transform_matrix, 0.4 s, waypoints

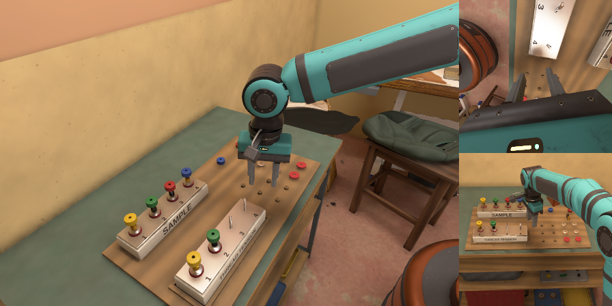R 734 48 840, 1 0 -100, 99 13 1, 41. Camera 646 530 1279, 27 -76 -59, -95 -30 -4
matrix: -0.126 0.992 0.005 0.734 0.992 0.126 0.004 0.048 0.003 0.006 -1.000 0.840; gripper: 0.041

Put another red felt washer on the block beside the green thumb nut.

matrix: -0.590 0.807 0.000 0.704 0.807 0.590 -0.004 -0.025 -0.004 -0.002 -1.000 0.816
